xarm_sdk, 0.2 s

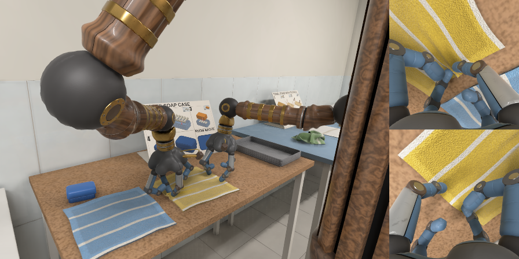R 501 -17 843, -2 17 -98, 98 17 1, 50, tips 0 -34 182, 34 0 132, 0 36 180, -34 0 132. L 462 206 841, 6 -17 -98, -98 -19 -2, 6, tips 0 8 177, 34 0 132, 1 -18 181, -34 0 132. Base. Camera -227 548 1292, 82 -51 -27, -52 -86 4
right.set_servo_cartesian([500.7, -16.6, 843.0, 179.5, -10.1, 100.1])
right.set_gripper_position(218)
right.move_thumb(0.0, -33.6, 181.7)
right.move_index(34.0, 0.1, 132.4)
right.move_middle(0.3, 36.1, 180.0)
right.move_ring(-34.3, -0.1, 132.4)
left.set_servo_cartesian([462.1, 206.0, 841.1, -178.6, -9.9, -79.4])
left.set_gripper_position(27)
left.move_thumb(0.0, 8.1, 177.4)
left.move_index(34.2, -0.1, 132.0)
left.move_middle(0.6, -17.6, 180.5)
left.move_ring(-34.1, 0.3, 132.1)
base.move(0.0, 0.0, 0.0)

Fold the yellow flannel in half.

right.set_servo_cartesian([502.3, -15.4, 838.7, 179.1, -10.1, 100.2])
right.set_gripper_position(164)
right.move_thumb(0.0, -25.6, 183.7)
right.move_index(33.8, 0.1, 132.4)
right.move_middle(0.3, 29.1, 181.0)
right.move_ring(-34.7, -0.1, 132.5)
left.set_servo_cartesian([461.3, 205.2, 838.5, -179.0, -9.9, -79.4])
left.set_gripper_position(0)
left.move_thumb(0.0, 7.3, 177.0)
left.move_index(34.4, -0.1, 132.3)
left.move_middle(-0.5, -6.0, 175.6)
left.move_ring(-34.3, 0.3, 132.4)
base.move(0.0, 0.1, 0.0)
